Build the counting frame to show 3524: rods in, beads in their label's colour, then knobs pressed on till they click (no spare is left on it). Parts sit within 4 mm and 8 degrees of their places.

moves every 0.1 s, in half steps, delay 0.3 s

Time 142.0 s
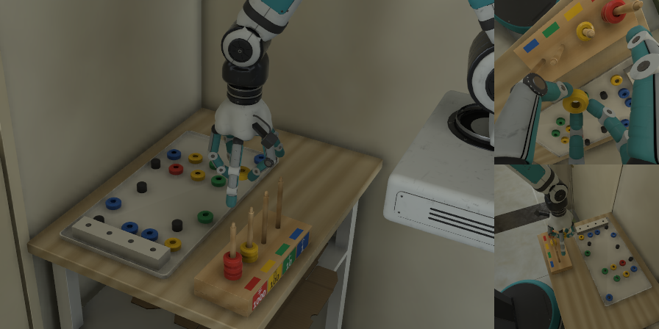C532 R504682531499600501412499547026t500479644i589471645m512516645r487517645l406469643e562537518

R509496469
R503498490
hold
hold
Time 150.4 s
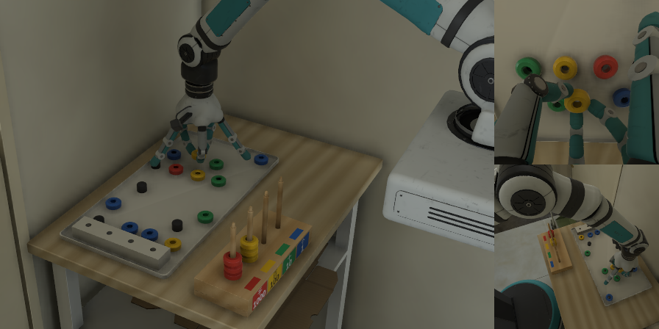C532 R481714599499600500477500597026t500480645i599468641m513518645r487517645l401468641e539576554

R532456410498474500500
R532456410498476500500
R532456408498476500500
R530456408498474500500
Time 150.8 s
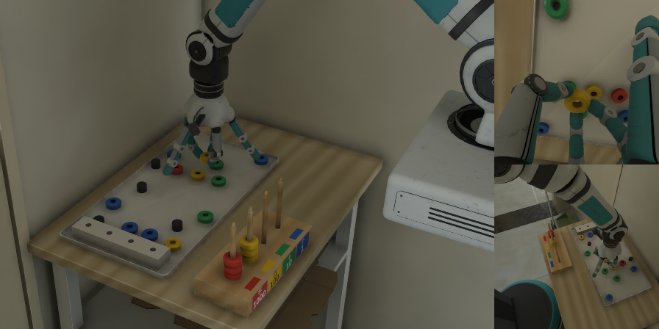C532 R487704580500600500458499591026t500480645i599468641m513518645r487517645l405469643e543560543

R530458408500474500500
R532458408500474500500
R532458408498474498500
R532460408498474498500
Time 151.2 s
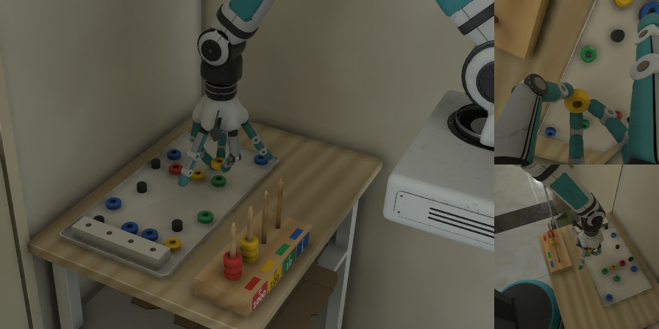C532 R494695560499600500441499581026t500480645i600467640m513518645r487517645l405469643e550548531

R532462408498476500500
R532462408498476500500
R532464410498474500500
R529468413500476500500
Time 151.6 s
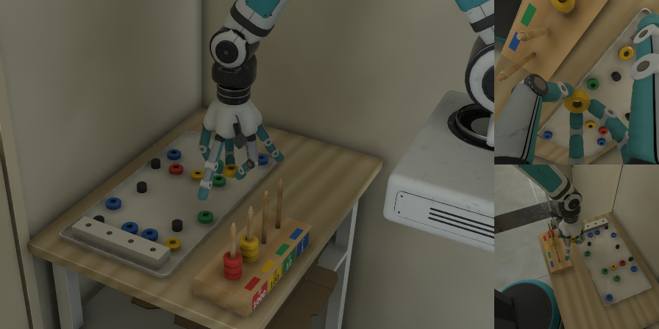C532 R499687542500600501428500570026t500480645i600467640m513518645r487517645l405469643e556541522

R525478429500480500500
R520488446498486500500
R512496472498492500500i499500500r508491494l496498497
hold
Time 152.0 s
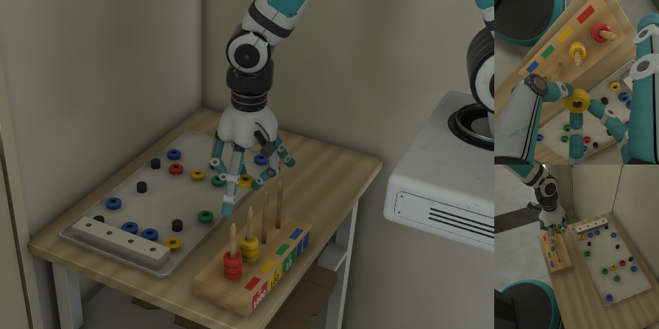C532 R506679520499600501416499554026t500480645i600467640m513518645r487517645l405469643e567534511

Ri498501501
Ri495502503
hold
hold
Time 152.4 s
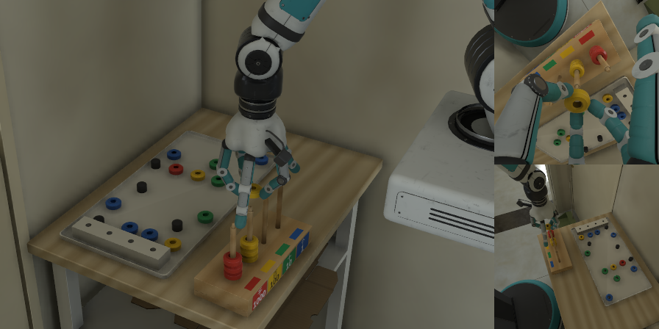C532 R508678514500600500413499549026t500480645i598468640m513518645r487517645l405469643e569533509

Ri497501501
hold
Ri497501501
Ri497501501
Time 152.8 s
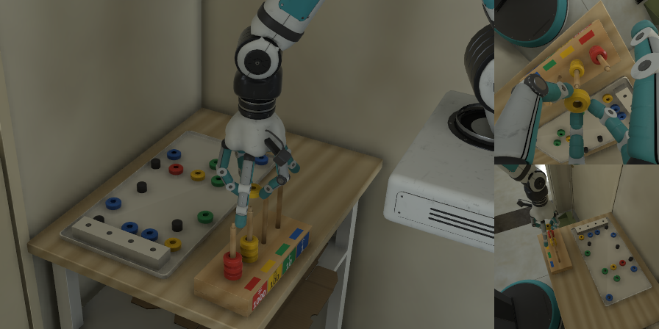C532 R508678514500600500413500549026t500480645i591470644m513518645r487517645l405469643e569533509

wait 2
R502514502
R501530504
R501536506
R501536504
R502538502
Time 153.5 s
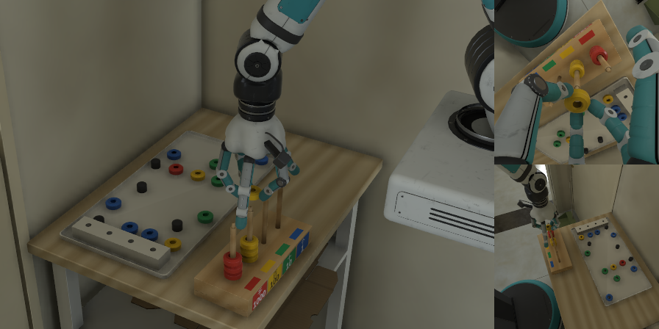C532 R508682515500600500413500549026t500480645i589471645m513518645r487517645l405469643e565535510

R502542500
R502552502
R502560502
R504552503
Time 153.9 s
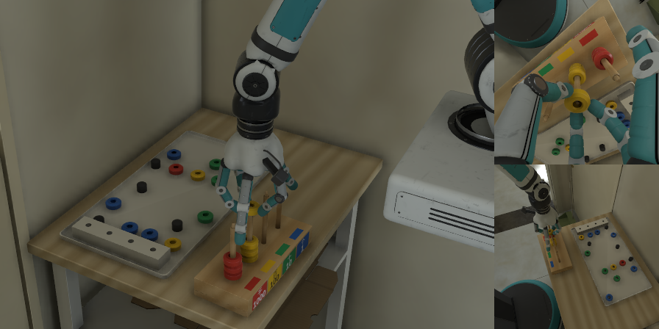C532 R508691515500600500413500549026t500480645i589471645m513518645r487517645l405469643e558539511

R504536501
R504518501
hold
hold
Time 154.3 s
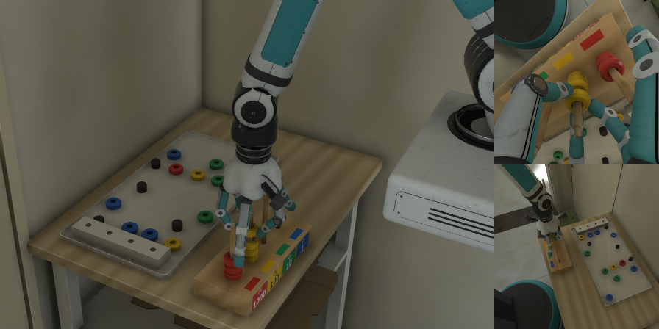C532 R508702515500600500413500549026t500480645i589471645m513518645r487517645l405469643e548545512

hold
Rt500506497m496495497r504495497l498499499
R502500500t500501500m500499500r500499500l499500500
Rt500499500m500501500r500501500
R502494500m500501500r500501500
R502472502t500499499r500501499
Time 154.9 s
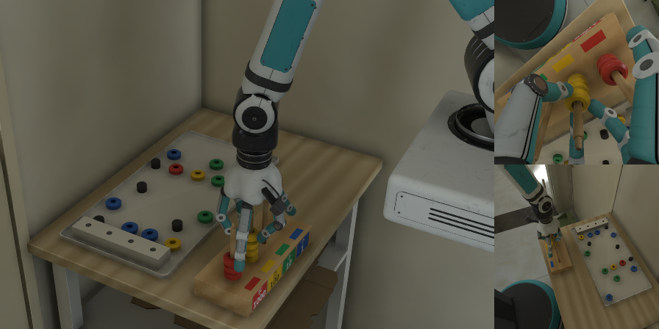C532 R508703515500600500413500549028t500479645i589471645m514518645r487517645l404468643e547546512

R501448504i502500499m501501500r499501500l498499499
R502428514t500494500i506498497m503505500r496505500l495498497
R497418532t500490501i514495492m506508500r494508500l490497493
R491428559t500490502i516495490m505507501r494508501l487496490
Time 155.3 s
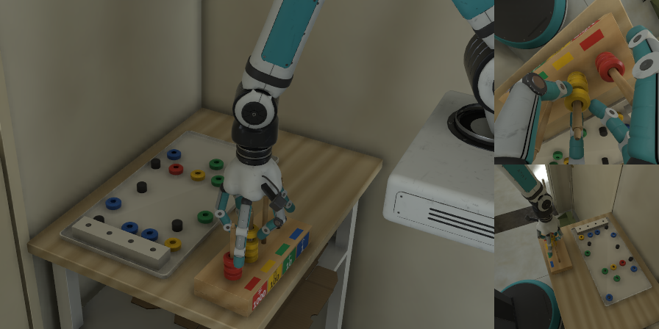C532 R508699516500600500413499549030t500477645i589471645m514519646r486519645l406469644e549545512

R485450583i515495490m504505501l490497492
R481478598t500497501i509497493l494498495
R480498604500502498500i506498495l496499497
R480512604
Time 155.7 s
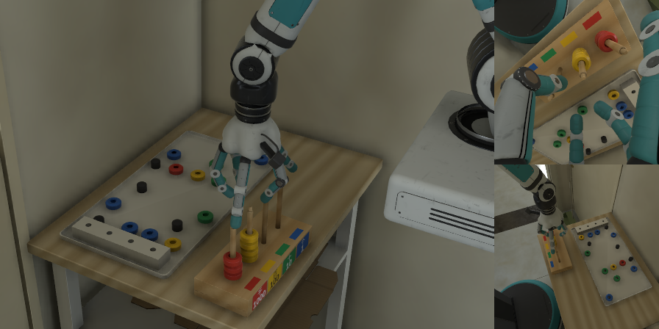C532 R506684525499600500413499549049t500467646i604466636m519526646r481526646l397466637e562537514

R480522604i502499498l496499497
R482530602l496499496
R483534601i501500499l496499496
R483536599
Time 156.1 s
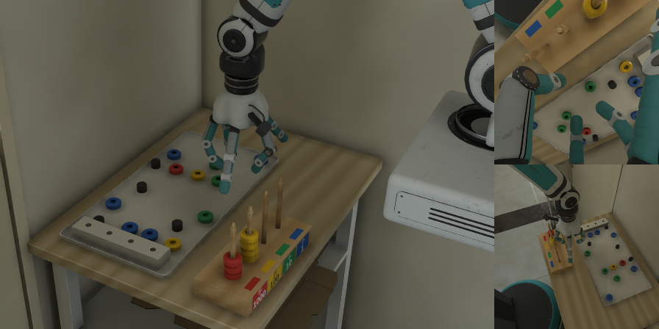C532 R501685550500600499413501550053t500466647i612464630m521528646r480528646l393465634e558541526

R483540599l493498494
R483544597
R481546594502502502500
R482548592l497499497
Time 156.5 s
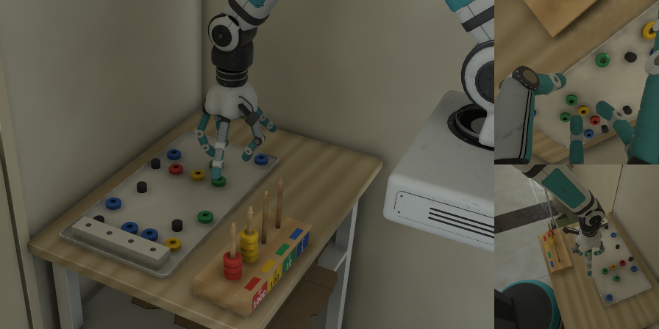C532 R497693571501600499413501550053t500466647i613464629m521528646r480528646l392465633e551551539

R484552593l499499499
R484552589
R486552579
R489544559
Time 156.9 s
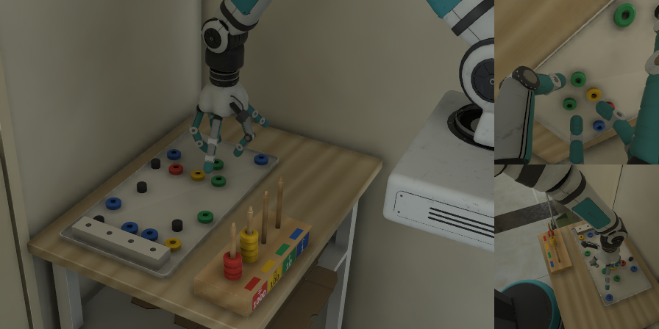C532 R492704592500600499414500551053t500466647i613464629m521528646r480528646l388464630e545564551

R494534540
R497516520
R501504506
hold
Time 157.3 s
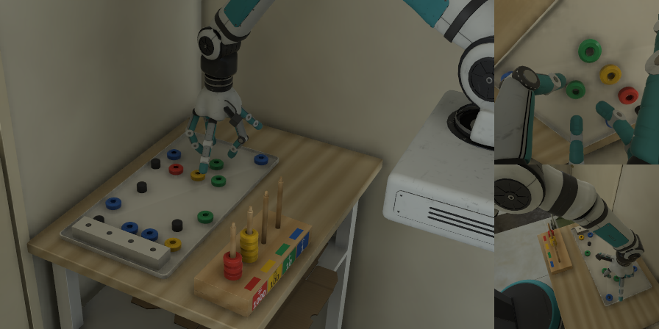C532 R490714606500600500414500551053t500466647i613464629m521528646r480528646l387463629e542577560

hold
R500498498
hold
R500498498
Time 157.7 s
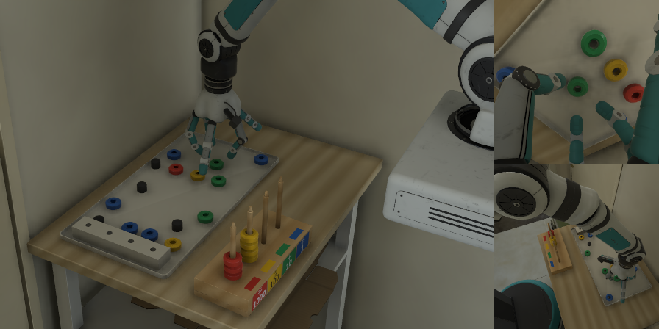C532 R490715607500600500414500551053t500466647i613464629m521528646r480528646l387463629e542578560

R501498496
hold
hold
hold
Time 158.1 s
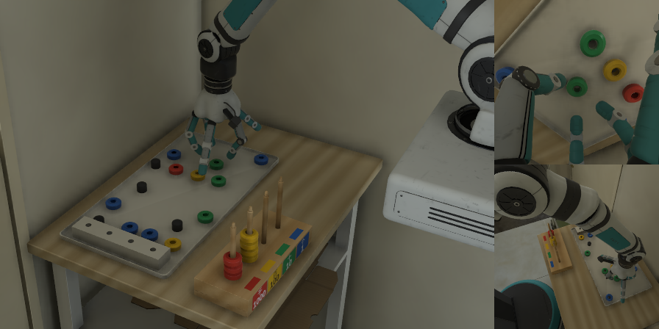C532 R489715606500600500414500551053t500466647i613464629m521528646r480528646l387463629e542578560

R500524500t500504500m498498500r502498500
R500546502t500507500m496495500r504495500
R502544500t500510500m494492500r506492500
R502526500t500505500m493491500r507491500
R502512498t500505500m497496500r503496500
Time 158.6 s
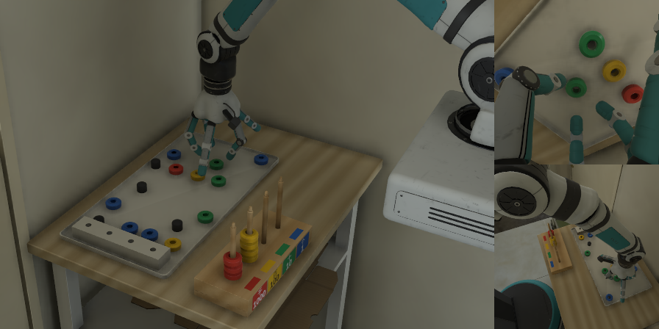C532 R489717606500600500414500551052t500466647i613464629m520527646r480528646l387463629e542579560

Rt500504500m497496500r503496500
Rt500507498i498500501m497496498r503496498l501501501
Rt500512494i494502505m494491495r506491495l504502504
Rt500516491i494502505m492488492r508488492l507502506
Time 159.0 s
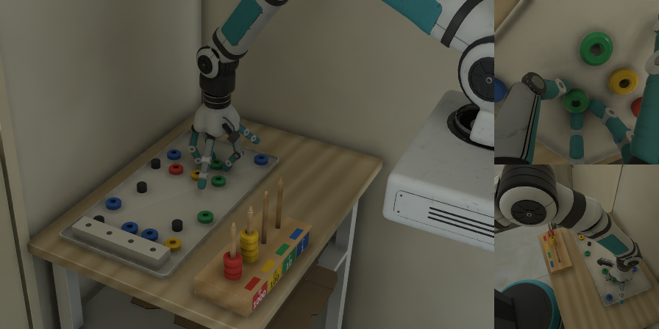C532 R489724606500600500414500551031t500476647i613464629m514519647r486519647l387463629e540584562

R502496498i494502505m492489493r508489493l506502505
R506480487i494502505l506502505
R510460473t500514493i494502504m491491495r510489493l506502505
R518446448i494502504m491492495l506502505
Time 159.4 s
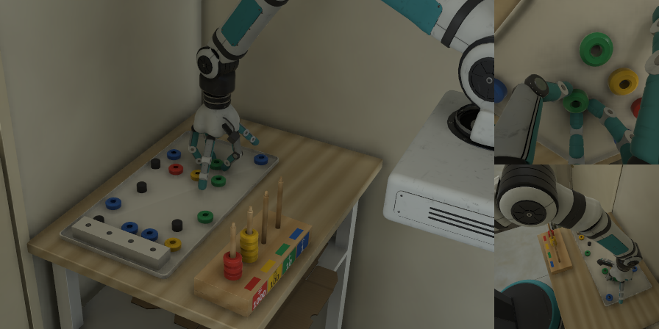C532 R489724606500600500414500551027t500479646i607465634m513517645r487517646l392465634e540584562

R525440427i494502504
R529440413i493502504m490492494
R530442410i493502504r511489493
R530442408i493502504
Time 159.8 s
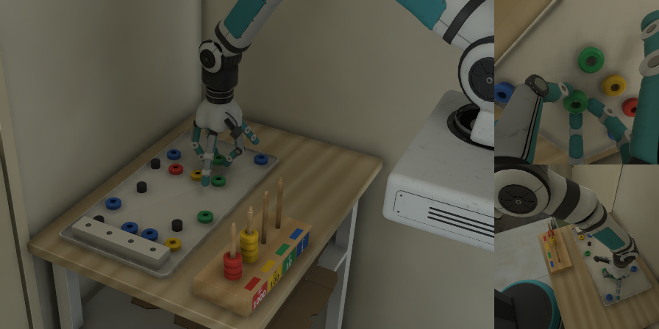C532 R492715598499600500414499551026t500479645i600467639m513516646r486518646l399467639e543571555

R532444408
R532446408498498500500t500513493i496501502r511488492
R532446408
R533448406
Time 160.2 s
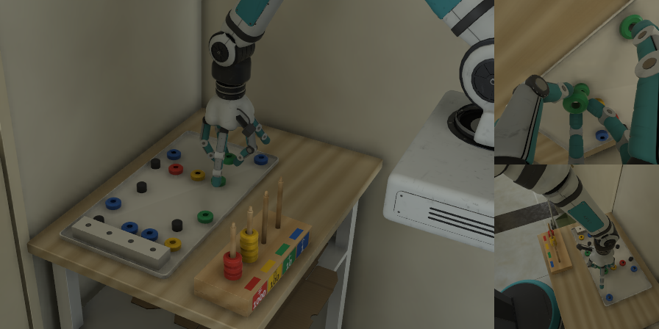C532 R498703578499600501414499551026t500480645i592470643m512517646r486518647l400468640e548555543

R533450406
R533450406
R531450406
R531452406m490492494r511487491
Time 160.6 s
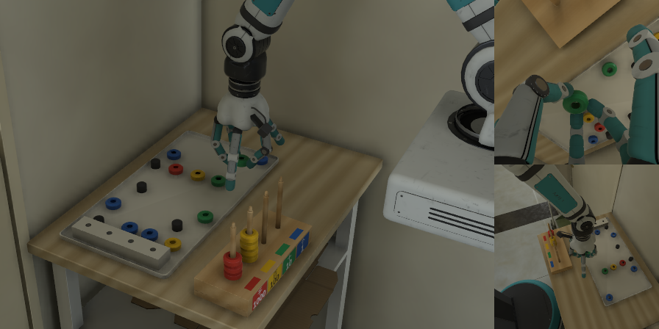C532 R504693561499600500413499550026t500480645i590471645m512517646r487519647l400468640e554546533

R532458410498498498500
R528470425
R521484444
R511492469
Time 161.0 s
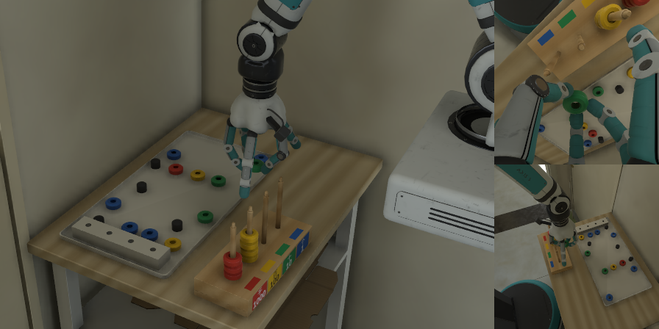C532 R511681537499600501413499550026t500480645i590471645m512517646r487518646l400468640e568534517

hold
hold
Rm490493494r512487491
hold
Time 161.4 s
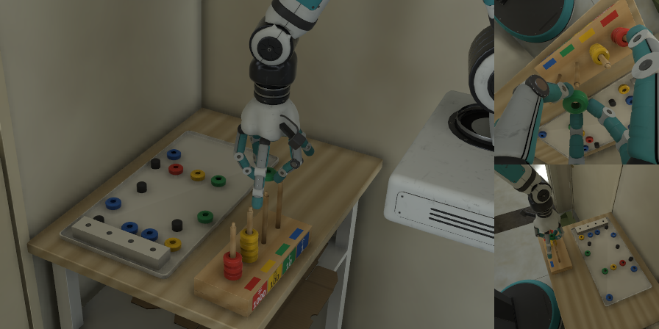C532 R515678527500600500413500549026t500480645i590471645m512517646r486518646l400468640e572532514

hold
R504500503
hold
R504498503
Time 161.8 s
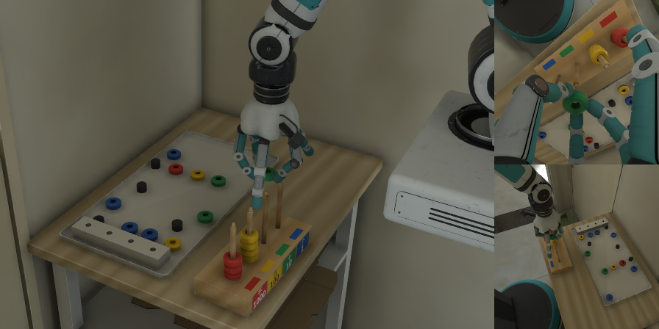C532 R515678527500600500413500549026t500480645i590471645m511517646r487518646l400468640e572532514

hold
hold
hold
R502516500
R502534498t499512494
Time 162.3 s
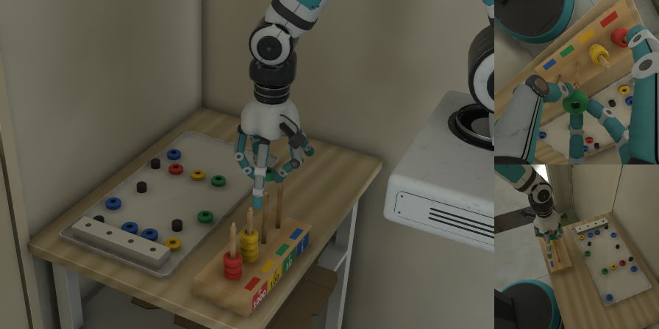C532 R515678527500600500413500549026t500480645i590471645m511517646r487518646l400468640e572532514

R502544498
R502544498
R502552500
R502564500500500502500
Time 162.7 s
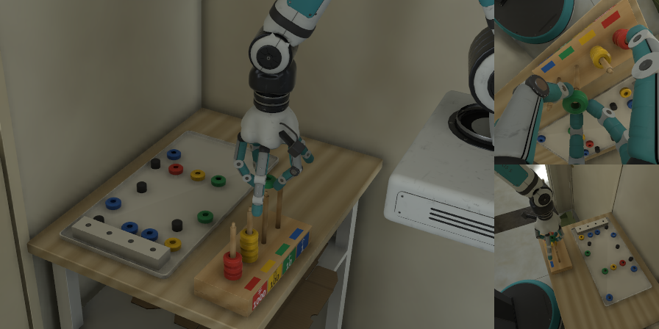C532 R515685527500600500413500549026t500479646i590471645m511517645r487518646l400468640e566535515

R502578502
R502582502
R504568503
R504548501
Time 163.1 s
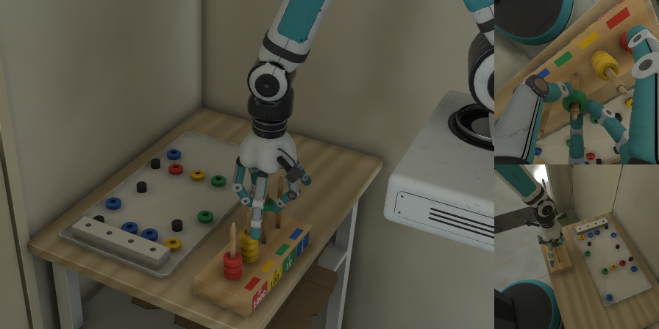C532 R515696527500600500413500549026t500479646i590471645m511517645r487518646l400468640e557540517

R504524501
Rt499513493m491494495r512487490
hold
hold
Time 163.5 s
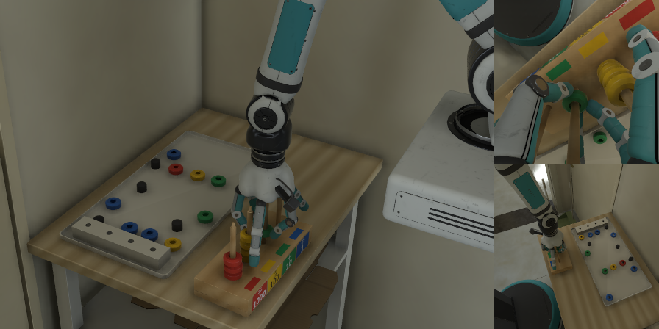C532 R515710527500600500413500549026t500479646i590471645m511517645r487518646l400468640e544550520

R502500500t499510495m494495496r509490493
Rt500503499m498498499r503496498
Rt500499500m501500500r500500501
R502494500r500501500
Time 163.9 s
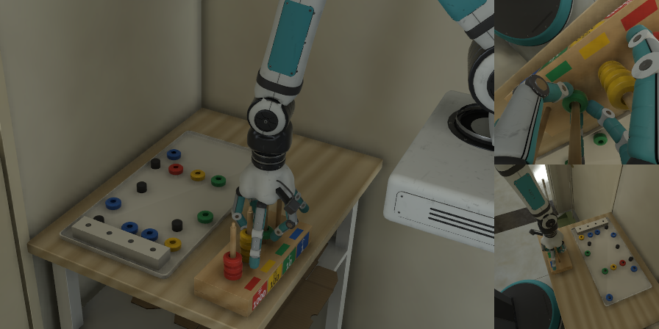C532 R515710527500600500413500549026t500479646i590471645m510518645r487518646l400468640e544550520

R502476500m500501500
R502452500t500499499r500501499
R502426502500508500500t500497499m501503499r499502499
R501410506500516500500t500492500i508498496m505506500r496506500l496499497
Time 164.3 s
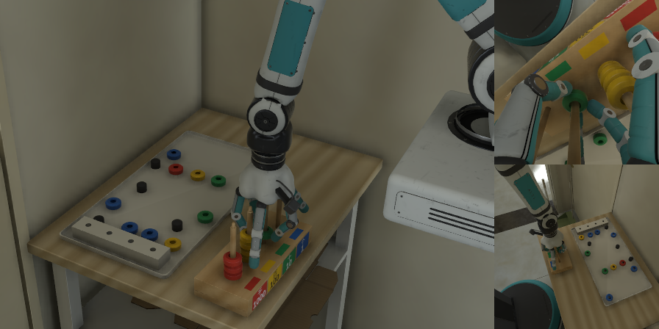C532 R515709527500600500413500549030t500477646i590471645m512519646r485520647l400468640e545549520

R497406520500524500500t500490501i515495491m507508501r494508501l494498495
R491410535500532500500t500492501i516495490m507507501l494498495
R481426556500536500500i514496490l492497493
R472444575500536498500t500498500i509497493l492497493
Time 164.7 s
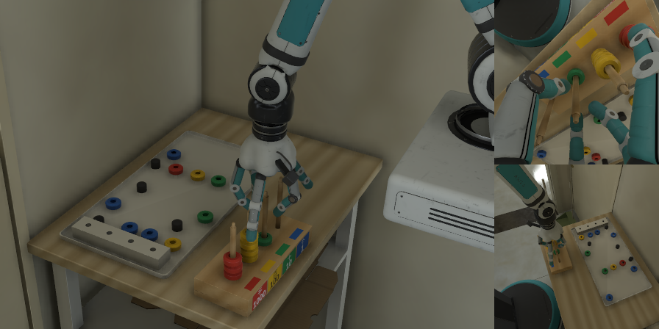C532 R514691528499600500419499559043t500470646i597468641m516524646r482525646l398467638e560538517

R468470588500536498500i506498495
R467492594500536500500
R467510594500536500500i502499498
R468522592500534500500l499500499
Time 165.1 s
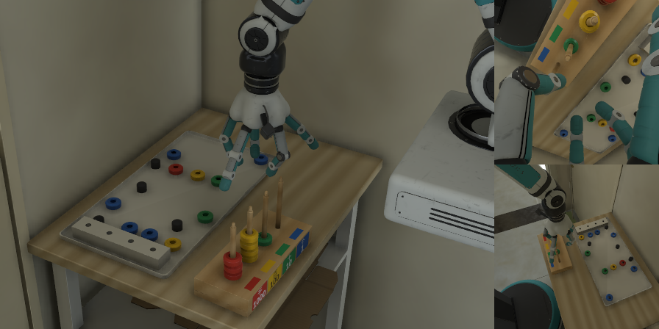C532 R509679541500600500435500576053t500466646i610464632m520528646r480528647l390464631e567535519

R470534589502534500500
R471540587502536500500
R473548581502536502500
R474556577502536502500
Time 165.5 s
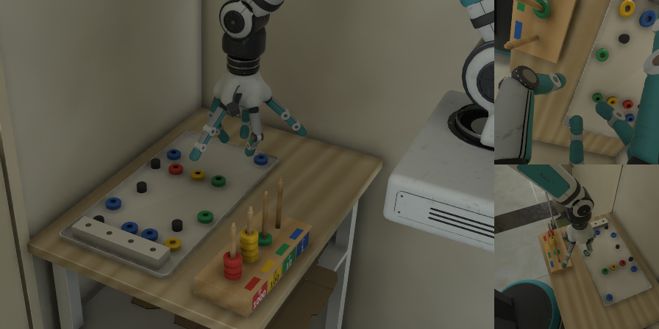C532 R502682561500600499457501591053t500465646i612463629m520528646r479528647l388463630e561540529

R477564571502536500500
R478570565502534500500
R482576552502534502500
R486576538500532502500
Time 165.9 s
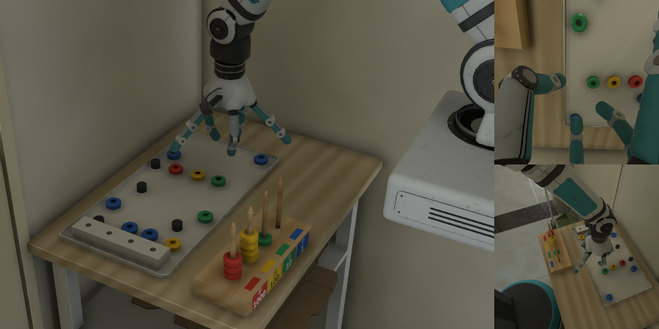C532 R495694578500600500484500599053t500465646i613463629m520528646r479528647l387463629e551551541

R492564523500524500500
R498546510502516500500
R502524502502510502500
hold
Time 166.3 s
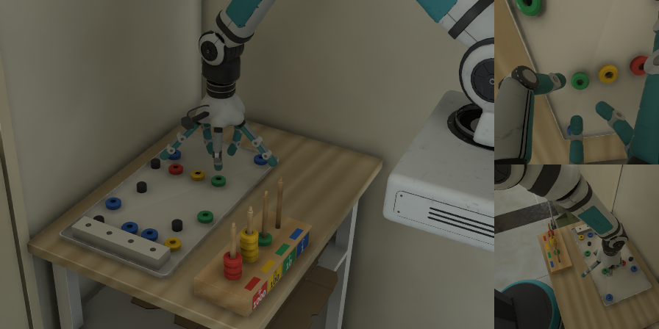C532 R491712589501600499510501599053t500465646i613463629m520528646r479528647l387463629e542569552

hold
hold
R502524500t500501500m499499500r502498499
R502546500t500505500m497496500r504495499
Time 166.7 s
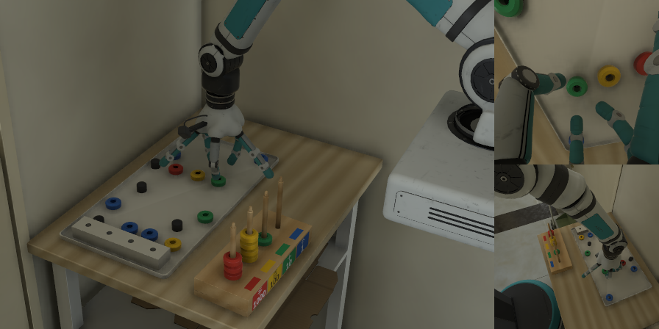C532 R491715590500600500515500599053t500465646i613463629m520528646r479528647l387463629e541571553

R502544500t500508500m495493500r505492500
R502526500t500510500m494491500r506491500
R502512500t500501500m499499500r500499500
Rt500507498i498501502m496495498r504495498l502501502
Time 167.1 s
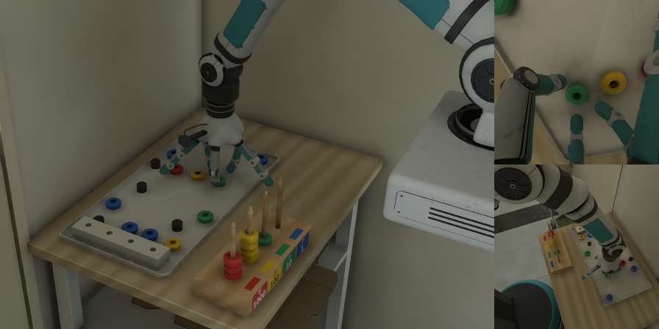C532 R491722590500600500514500599044t500470646i613463629m518525647r483524646l387463629e539576555

R502500498t500502500i500501500m499498500r502498500l499500500
Rt500504501m498497501
Rt500501500i501500499m500499500
R502496498500498500500t500507496i497501503m497495497r504495497l503501502
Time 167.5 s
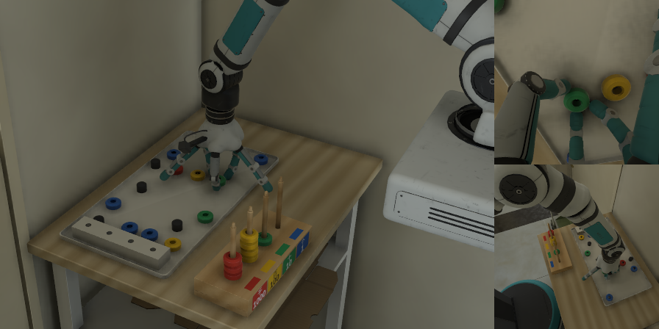C532 R491724590500600500514500599031t500477646i612464630m514519646r486519646l388464630e538578555

R503480496500494500500t500513492i494501505m493491493r507491493l505501504
R505458495500486500500t500513492m492490493r507490493l507502506
R509438483500478500500t500513493i494502505m491490493r507490494l505502504
R515430468500470500500t500512494i494502505r508492495l504501503
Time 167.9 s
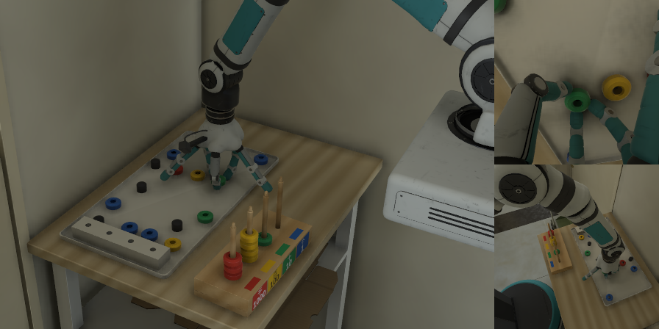C532 R491723590500600500513500599028t500478645i611464631m514518646r487518646l390465632e538577555

R519428456500466500500i494502505
R520432446500464500500i494502504l501500501
R523438441500464500500i494502504r509492495
R526444437498464498500
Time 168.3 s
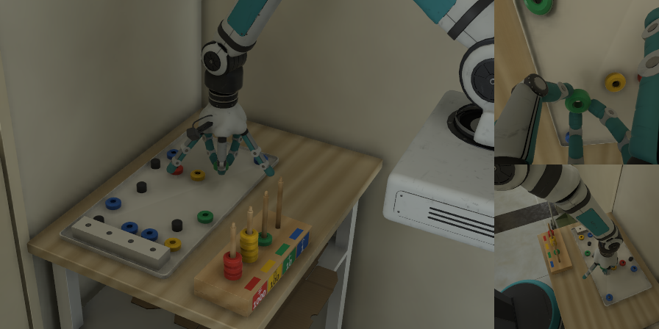C532 R494708583499600500492500600026t500480645i603467638m514518645r487516645l400467640e544563548

R528448436498466498500i495502503
R527450431500466500500
R529452430500464500500
R529456430498464500500i497501501
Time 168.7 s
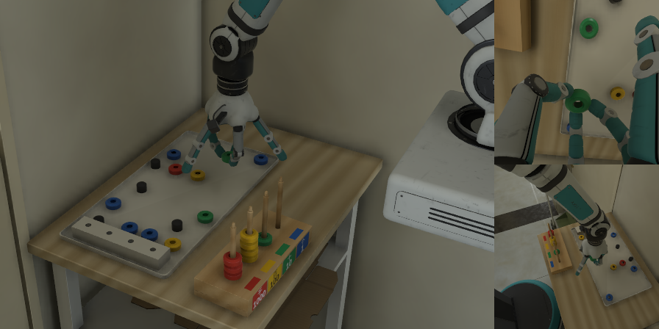C532 R499696570500600500465500594026t500480645i597469642m514518645r487516645l400467640e550551539

R529460428498464500500
R530464426500464500500i497501501m490490493r510493494
R532466426500466500500i497501501
R532468426498466500500
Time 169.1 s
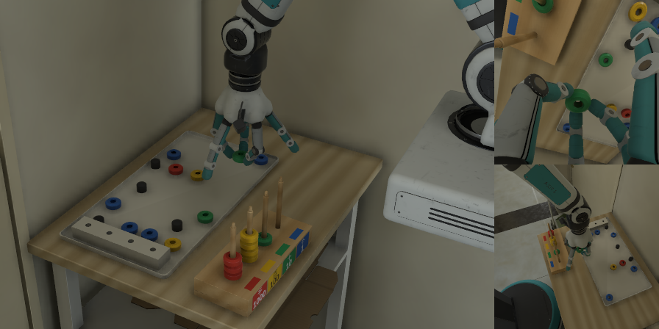C532 R505687554499600500441499581026t500480645i592470644m514518645r487516645l400467640e559541528

R530474426498466500500
R529480428498466498500
R526486439498472498500
R521492455500480500500
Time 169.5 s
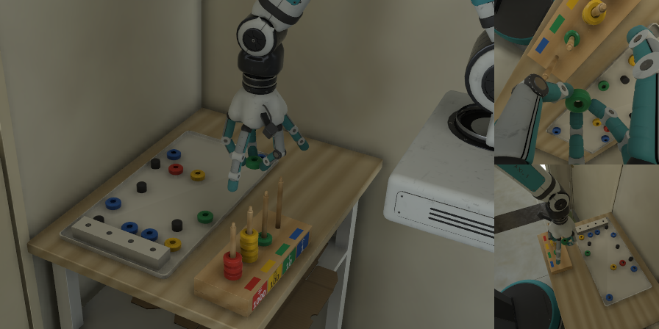C532 R510681540499600500424499565026t500480645i590471645m514518645r488517645l400467640e566536521

R512496476
R505498493498496500500m489490493
hold
hold
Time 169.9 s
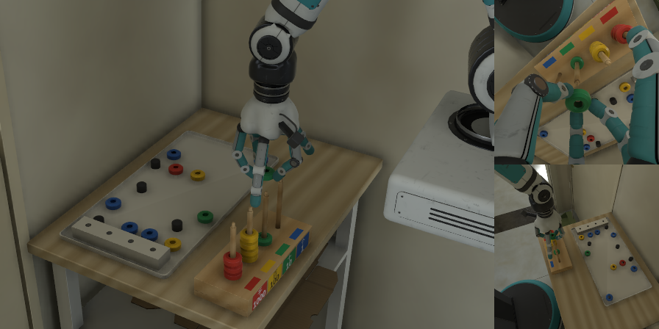C532 R515678527500600501413499550026t500480645i589471645m514518645r488517645l400467640e572532514

R502518502
R504536503
R504542503m488491493r510494494
R502542502
